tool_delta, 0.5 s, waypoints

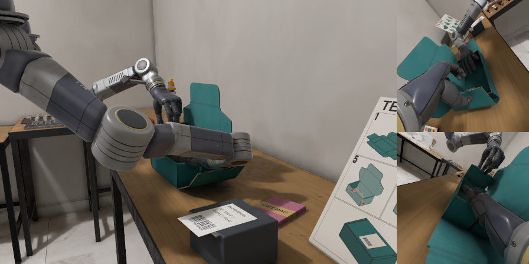R -35 332 933, -33 89 32, -37 -43 83, 29, tips 55 104 74, 26 143 97, 5 154 102, -18 145 97, -40 122 86. L -108 197 1100, 10 98 -14, -59 17 78, 53, tips 15 -13 124, 24 -80 125, 6 -80 125, -10 -40 66, -21 -39 59. Base. Camera 1095, -1 20 98, 100 3 0

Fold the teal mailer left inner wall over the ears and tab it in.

R500495511499502501499t496501500i500500500r500499501l500500500 L500490473498499499497t500497500i500500500m499500500r500500500l501500500 B500500500
